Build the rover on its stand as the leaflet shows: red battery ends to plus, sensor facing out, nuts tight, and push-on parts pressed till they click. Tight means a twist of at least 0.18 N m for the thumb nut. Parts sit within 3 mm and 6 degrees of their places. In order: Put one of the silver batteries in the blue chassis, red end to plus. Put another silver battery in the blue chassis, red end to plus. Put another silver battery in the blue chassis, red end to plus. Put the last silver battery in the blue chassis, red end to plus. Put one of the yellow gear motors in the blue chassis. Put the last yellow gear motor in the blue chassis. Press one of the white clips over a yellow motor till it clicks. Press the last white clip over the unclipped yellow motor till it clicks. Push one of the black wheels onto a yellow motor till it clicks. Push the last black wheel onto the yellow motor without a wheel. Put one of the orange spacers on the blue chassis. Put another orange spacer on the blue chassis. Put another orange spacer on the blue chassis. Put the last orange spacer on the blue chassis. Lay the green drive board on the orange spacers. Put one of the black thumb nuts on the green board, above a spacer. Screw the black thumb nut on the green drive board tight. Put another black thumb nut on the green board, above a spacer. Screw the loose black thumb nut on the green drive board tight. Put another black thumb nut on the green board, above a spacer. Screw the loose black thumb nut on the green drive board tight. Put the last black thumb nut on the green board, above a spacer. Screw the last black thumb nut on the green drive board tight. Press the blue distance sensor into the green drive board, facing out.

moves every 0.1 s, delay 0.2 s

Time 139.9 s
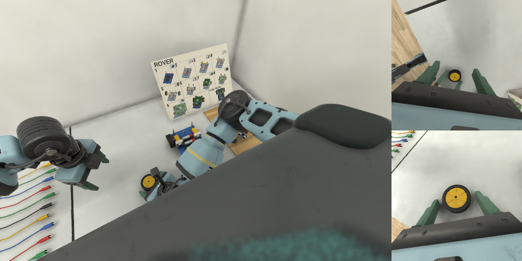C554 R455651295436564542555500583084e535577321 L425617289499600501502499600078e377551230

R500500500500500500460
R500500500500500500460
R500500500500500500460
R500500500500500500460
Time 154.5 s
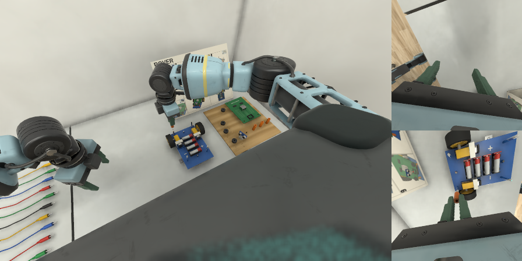C554 R477621349499600500546500411012e552557332 L425617289499600501502499600078e377550230

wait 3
R500501499500500499500
R500503498
R500505498
R501506499
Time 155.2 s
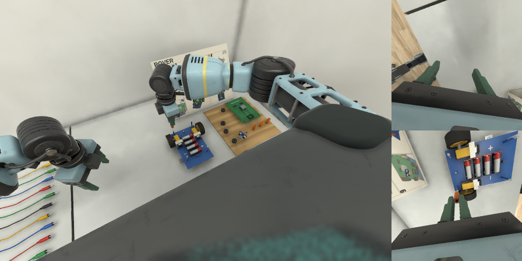C554 R477621349500600500546500411012e552558332 L425617289499600501502499600078e377550230

R501505500
R500505500
R500504500
R500504500
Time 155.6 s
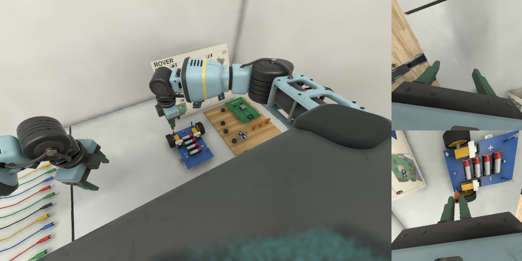C554 R477624348500600500546500411012e552559332 L425617289499600501502499600078e377550230

R500504500
R500505499
R500505500
R500506500
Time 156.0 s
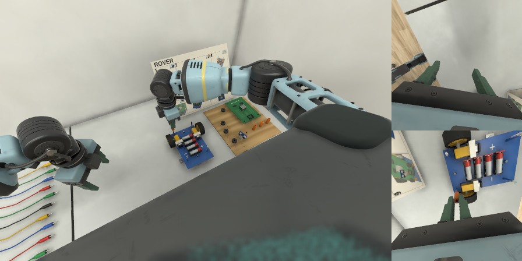C554 R477626348500600500546500411012e552560332 L425617289499600501502499600078e377550230

R500506500
R500504500
R500500500
hold
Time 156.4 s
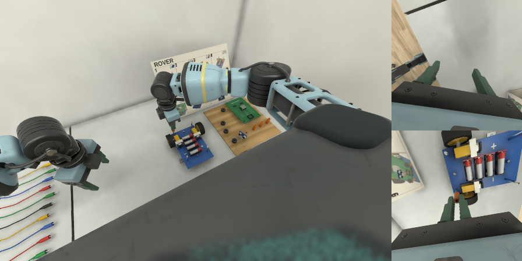C554 R477628348500600500546500411012e551561331 L425617289499600501502499600078e377550230

hold
hold
hold
hold
hold
